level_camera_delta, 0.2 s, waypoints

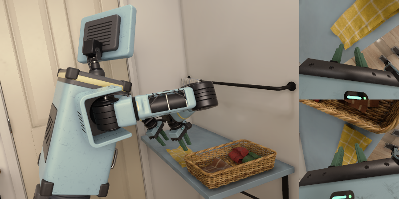R 131 459 1150, 33 93 15, -56 33 -76, 34. L 25 473 1291, 45 87 19, -50 42 -76, 34. Base. Camera 1352, -2 17 98, 99 13 0

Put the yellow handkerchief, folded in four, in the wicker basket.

R510499510490486506503 L505500493490487501503 B500500500
